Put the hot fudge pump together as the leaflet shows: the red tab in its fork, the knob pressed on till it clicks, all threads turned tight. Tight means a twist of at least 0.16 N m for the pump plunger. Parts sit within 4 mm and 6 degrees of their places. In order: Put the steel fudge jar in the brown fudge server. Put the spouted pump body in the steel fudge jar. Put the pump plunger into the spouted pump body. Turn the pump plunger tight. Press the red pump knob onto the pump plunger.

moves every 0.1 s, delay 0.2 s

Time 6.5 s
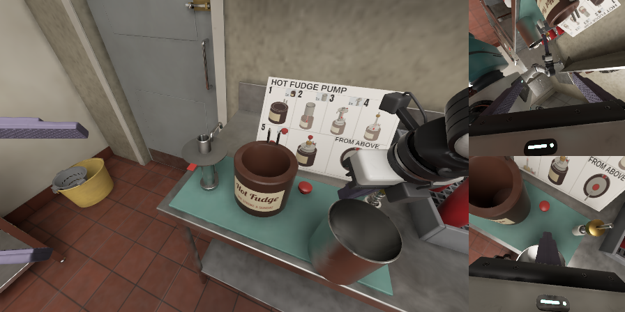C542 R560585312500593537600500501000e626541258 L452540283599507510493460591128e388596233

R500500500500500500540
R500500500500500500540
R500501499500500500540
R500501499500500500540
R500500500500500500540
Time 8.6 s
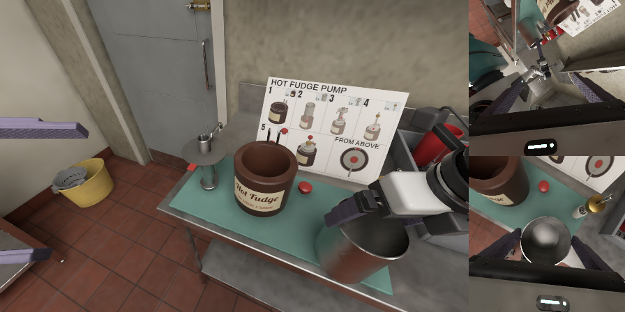C542 R563584296500596529600500501128e631540250 L452540283599507510493460591128e388596233

R500500496
hold
hold
R500500500
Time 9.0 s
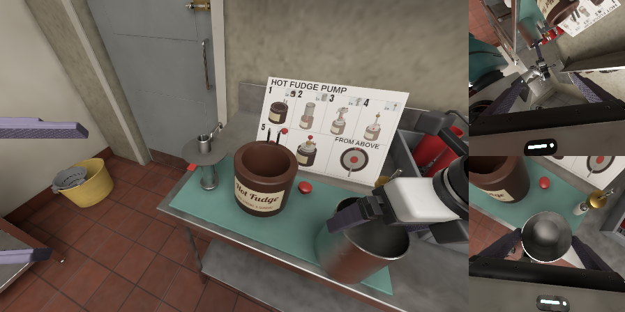C542 R563584294500596528600500501128e631540249 L452540283599507510493460591128e388596233

hold
hold
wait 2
R500487500
R498473502499499500500
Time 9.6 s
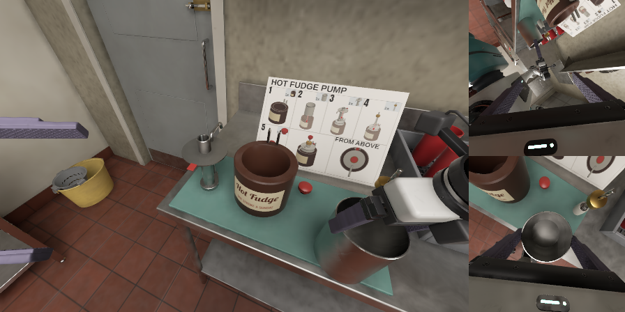C542 R563584294500596528600500501120e631540249 L452540283599507510493460591128e388596233

R492460508500497500500e489480520
R487450513501496500500e487468522
R483445517501495500500e485457519
R481444519501494500500e482454516
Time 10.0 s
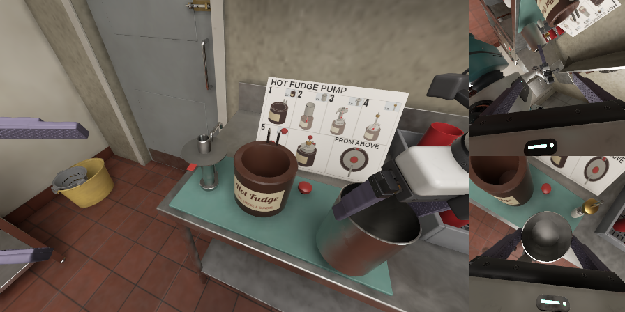C542 R561571296499596527600500504120e629535254 L452540283599507510493460591128e388596233

R479446521501493500500e480453511
R477451525501493501500e475456511
R470463532502493501500e470469520
R463478539502493500500e464482529
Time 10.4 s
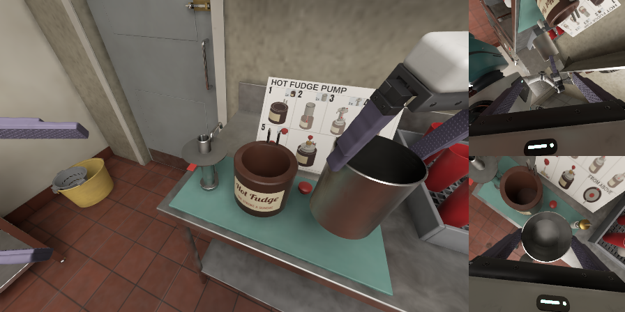C542 R551545306496597525599500515120e617510263 L452540283599507510493460591128e388596233

R460494543501493500500e462491531
R459504544501494501500e462497529
R460508543502495501500e463501527
R463507539502495500500e464501523
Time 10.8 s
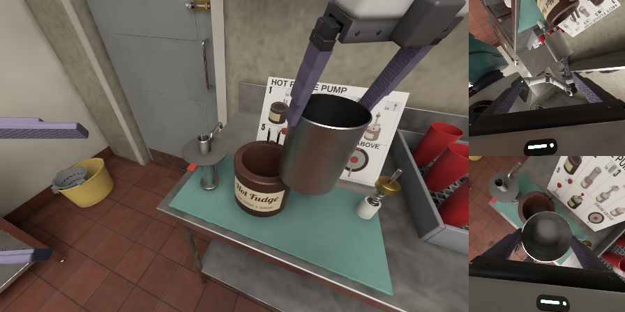C542 R536540322494597525597500524120e604505273 L452540283599507510493460591128e388596233

R471506530501495500500e471501516
R481504521501497501500
R491502511501499501500
hold
